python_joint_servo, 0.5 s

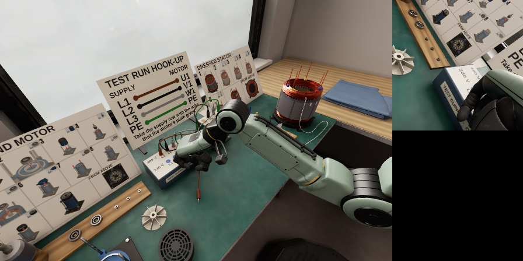R joints -18 11 106 7 -81 -13, 587 210 862, 0 -4 -100, 85 53 -2, 7, tips 22 37 129, 24 75 130, 8 52 89, -13 48 79. Torso joints 656. Camera 272 431 1362, 60 -47 -65, -66 -75 -7
arm.servo_j([-0.321, 0.187, 1.842, 0.115, -1.413, -0.234])
arm.gripper.move(0.007)
arm.move_thumb(0.022, 0.037, 0.129)
arm.move_index(0.024, 0.075, 0.130)
arm.move_middle(0.008, 0.052, 0.089)
arm.move_ring(-0.013, 0.048, 0.079)
torso.move(0.656)

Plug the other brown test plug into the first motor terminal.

arm.servo_j([-0.137, 0.125, 1.772, 0.500, -1.399, -0.319])
arm.gripper.move(0.008)
arm.move_index(0.023, 0.076, 0.131)
arm.move_middle(0.008, 0.053, 0.089)
arm.move_ring(-0.013, 0.049, 0.079)
